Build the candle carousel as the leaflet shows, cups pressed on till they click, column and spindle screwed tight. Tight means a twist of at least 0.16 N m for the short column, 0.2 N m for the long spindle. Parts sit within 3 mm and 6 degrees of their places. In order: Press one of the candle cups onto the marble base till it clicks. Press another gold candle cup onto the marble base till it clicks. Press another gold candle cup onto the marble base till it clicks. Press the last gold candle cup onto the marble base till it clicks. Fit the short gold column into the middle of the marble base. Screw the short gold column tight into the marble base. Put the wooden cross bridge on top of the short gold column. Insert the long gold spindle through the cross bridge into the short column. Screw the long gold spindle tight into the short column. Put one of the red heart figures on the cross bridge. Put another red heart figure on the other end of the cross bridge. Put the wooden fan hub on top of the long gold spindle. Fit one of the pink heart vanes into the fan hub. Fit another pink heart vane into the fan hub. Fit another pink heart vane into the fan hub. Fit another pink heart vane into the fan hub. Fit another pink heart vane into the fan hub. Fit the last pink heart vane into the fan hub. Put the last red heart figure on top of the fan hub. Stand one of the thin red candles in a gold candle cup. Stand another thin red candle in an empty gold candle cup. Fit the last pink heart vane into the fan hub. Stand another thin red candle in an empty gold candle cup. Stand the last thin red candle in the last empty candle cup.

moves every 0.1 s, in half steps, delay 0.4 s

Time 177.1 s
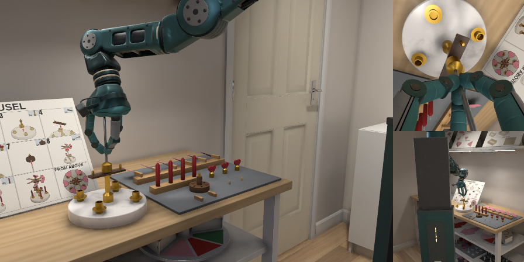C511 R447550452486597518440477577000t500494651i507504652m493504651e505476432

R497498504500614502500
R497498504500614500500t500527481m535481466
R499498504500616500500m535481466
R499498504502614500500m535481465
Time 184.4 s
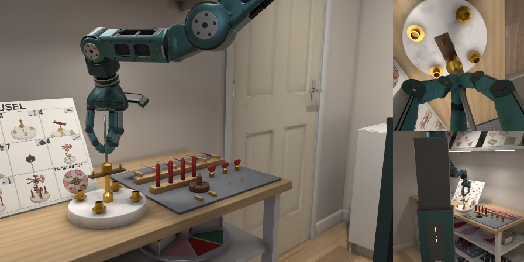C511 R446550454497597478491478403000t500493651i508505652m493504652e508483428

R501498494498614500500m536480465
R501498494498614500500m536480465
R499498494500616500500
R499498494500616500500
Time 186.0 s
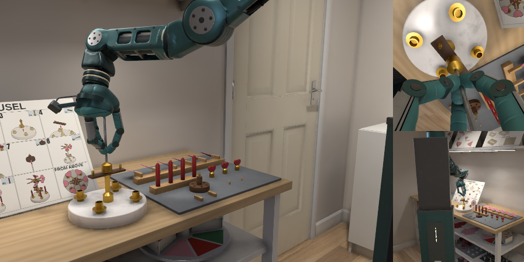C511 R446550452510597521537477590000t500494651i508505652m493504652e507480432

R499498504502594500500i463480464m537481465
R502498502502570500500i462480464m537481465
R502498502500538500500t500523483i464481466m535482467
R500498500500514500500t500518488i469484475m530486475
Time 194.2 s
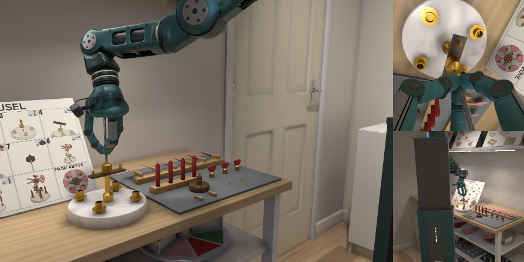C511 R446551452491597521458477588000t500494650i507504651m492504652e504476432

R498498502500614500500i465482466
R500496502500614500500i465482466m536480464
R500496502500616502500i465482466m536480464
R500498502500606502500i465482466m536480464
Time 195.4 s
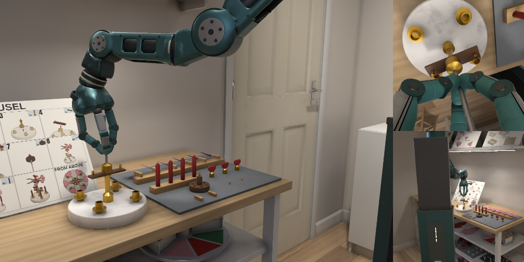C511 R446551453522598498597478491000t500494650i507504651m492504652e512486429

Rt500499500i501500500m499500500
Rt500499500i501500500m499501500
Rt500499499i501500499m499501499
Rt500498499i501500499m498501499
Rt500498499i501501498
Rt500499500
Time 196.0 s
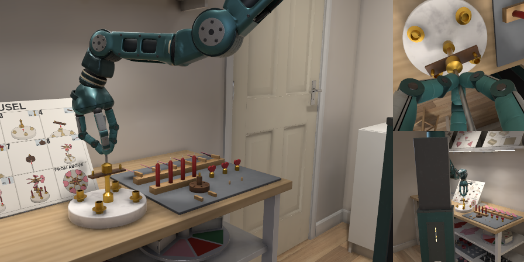C511 R446550453522598498597478491003t500491651i509505653m491505653e512486429

hold
Ri500500501
R500500500500490500500i500500501
R500502498500470500500t500499501i501501501m499501501
R500500498500444498500t500497501
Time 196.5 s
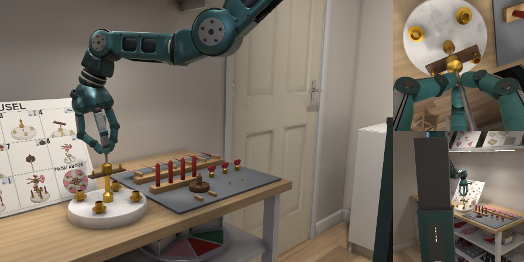C511 R446550453522598498597478491007t500489650i511506651m489506652e512485429

R502500498500418498500t500497501i502501500
R502498498500402500500t500497501m499501500
R503500496500396502500t500498501
R502500498500394502500
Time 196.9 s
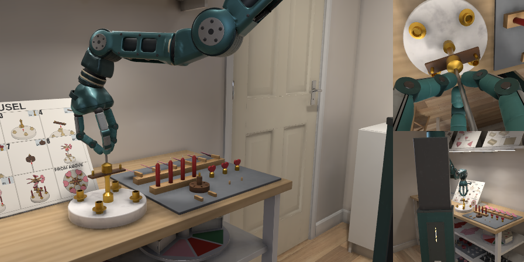C511 R446551453522597501597478505009t500489651i511507652m488507652e512485429

R502500498500392500500
R502500498498392500500
R502500498498394500500
R502500500500396500500
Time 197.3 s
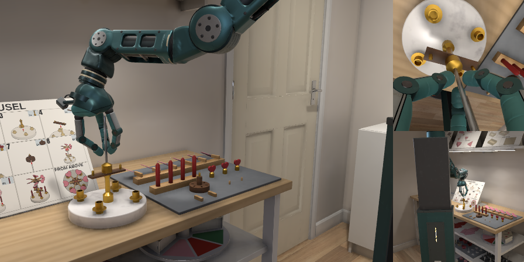C511 R446550453518597514577477560013t500486652i513507652m487507652e510484431

R502498500500394500500
R504498501500394500500
R504498501500394500500
R502500502500394498500
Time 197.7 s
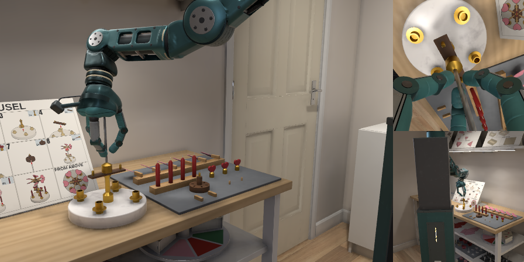C511 R446551452500597522503478597013t500485652i513508652m487508652e507480432

R502500502502394498500
R502500502502394500500
R502500502500394500500
R500498502500394500500
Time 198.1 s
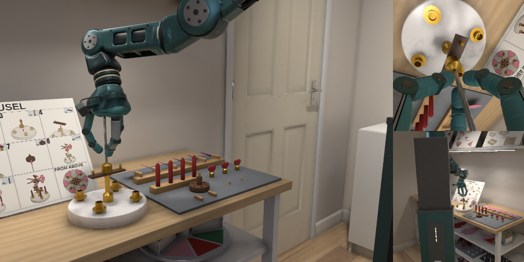C511 R446550453484597516434477572013t500485652i513508652m487508652e504476433

R500498502500394500500
R500500502500394500500
R498500502502394500500
R498502502502394500500
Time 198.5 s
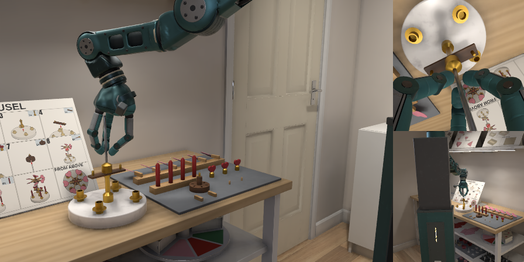C511 R446550453477597501403477506013t500485652i513508652m487508652e503474432

R498500502502394500500
R498500500500394500500
R496500499500394500500
R498500500502404500500
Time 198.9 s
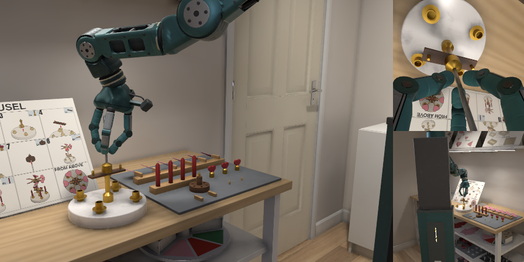C511 R446550453483597485427477436013t500485652i513508652m487508652e504477430

R498500502502424502500
R498500500500450502500
R498500500500476500500
R500500500
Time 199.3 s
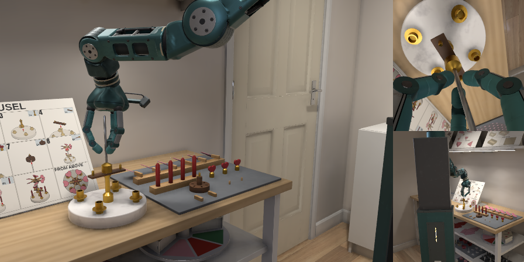C511 R446550453499597477492477403013t500485652i513508652m487508652e507481429

hold
hold
Rt500504500i497498500m504498500
hold
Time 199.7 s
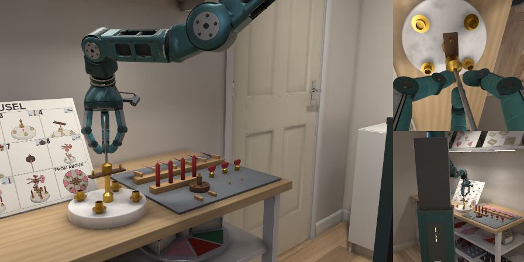C511 R446550453505597478522477405013t500485652i513508652m487508652e509483428

Rt500505500i497498500m504498500
Rt500504500i496498500m504497500
Rt500504500m504497500
Rt500501500i499500500m501499500
Rt500510494i487492491m514492490
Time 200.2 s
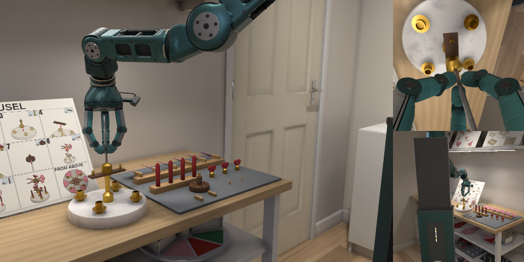C511 R446550454505597478522478405008t500488652i511506652m489506653e509483428

Rt500521486i473485478m527484477
Rt500529478i465480466m536479464
Rm535480466
R502498498500510500500t500526481
R502498498500532500500
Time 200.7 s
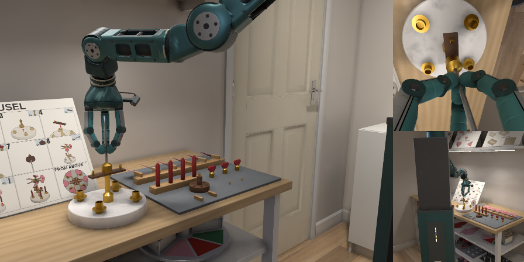C511 R446550454505597478521478405002t500492652i509505652m492505653e509483428

R504498499500560500500
R504498497500590500500
R504498497498608500500
R505498495498614500500
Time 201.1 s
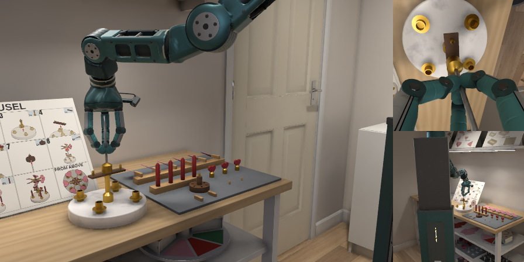C511 R446551454505597478519478404000t500494650i508505651m494504651e509483428

R505498495500616500500
R503498494500616498500
R501496494498616498500
R501498494498616500500
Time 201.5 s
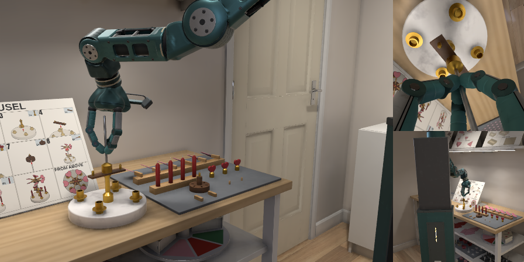C511 R446551454491597479463477410000t500494650i508505651m494504651e507481429

R499498494498614500500
R497496494498614500500
R497498494498616500500t500525482i465480466m534481466
R495498495498616502500m535481466
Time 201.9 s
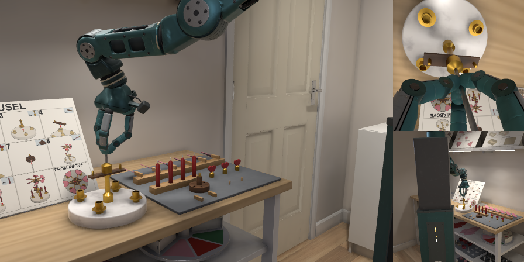C511 R447551453478597493408477468000t500494650i508505651m494504651e504476430

R495498495498614502500m535482466
R494498497500616502500m535482466
R492498499500616500500m535482466
R492498501498616500500m535482466
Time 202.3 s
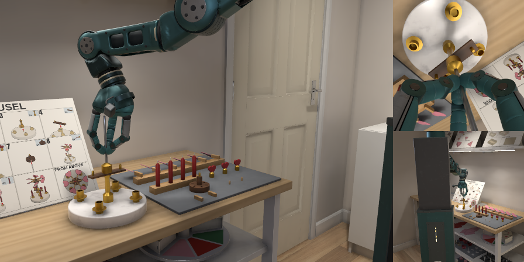C511 R447551453481597511415477547000t500494650i508505651m494504651e503474432

R494498501500614502500m535482466
R494498503500614502500m535482466
R496498503500616502500m535482466
R496498503500616500500m535482466
